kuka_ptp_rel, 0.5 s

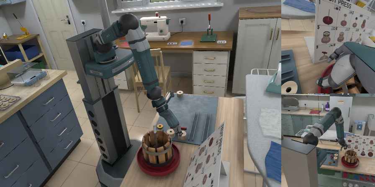R joints 14 57 108 -21 26, 604 -108 922, 11 25 -96, 82 -57 -6, 33, tips 15 14 125, 15 79 125, 6 44 74. Torso joints 821. Base. Camera 1039 -834 1699, -57 63 -53, 79 59 -14

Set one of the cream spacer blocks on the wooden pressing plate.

PTP_REL {A1 -5.55, A2 11.24, A3 4.13, A4 -23.23, A5 13.99}
GRIP(36.2)
SET_thumb({thumb_x -0.8, thumb_y -10.8, thumb_z 1.0})
SET_index({index_x -0.7, index_y 11.2, index_z 0.9})
SET_middle({middle_x 0.0, middle_y 0.1, middle_z 3.3})
